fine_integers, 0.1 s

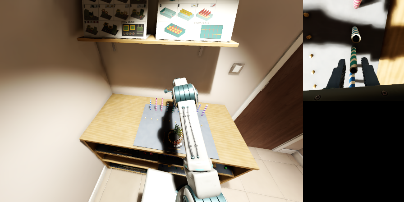R 705 100 913, 0 0 -100, 98 19 0, 28. Base. Camera 6 167 1550, 73 15 -66, 20 -98 0
70510,10013,91257,19989,24163,14,2843,0,0,0

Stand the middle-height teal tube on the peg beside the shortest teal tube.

70549,10014,91236,19984,24164,23,1043,-21,0,-5
